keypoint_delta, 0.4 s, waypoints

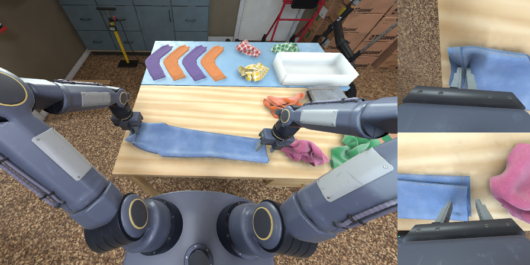R 285 609 307, -9 100 0, 100 9 -4, 56. L -297 618 403, 0 100 1, 100 0 -3, 9. Base. Camera 1438, 0 84 54, 100 0 0

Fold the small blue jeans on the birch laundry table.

R497508501503500500494500499 L500504500497499499506499499 B500500500
